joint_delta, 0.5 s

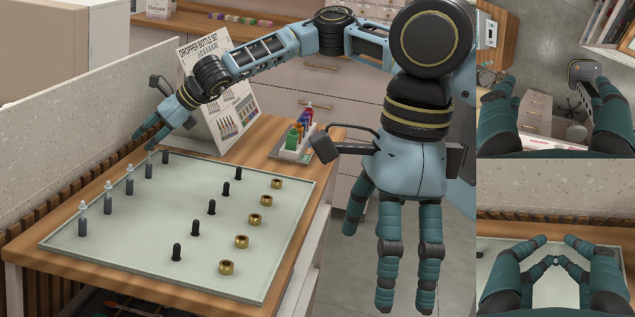R joints 103 58 -122 87 -119 44 -27, 644 -398 963, 62 -17 -77, -27 -96 0, 24, tips 19 -20 131, 19 20 131, -19 10 132, -19 -10 132. L joints 162 85 -133 112 -74 115 -62, 358 403 1162, 0 0 -100, 0 -100 0, 112, tips 19 66 131, 19 -66 131, -19 -66 131, -19 66 131. Torso joints 725. Base. Camera 564 903 1459, -10 -92 -38, -99 6 10

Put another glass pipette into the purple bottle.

R515506507505516516481499t500500500i500500500m500491496r500509496 B500500500
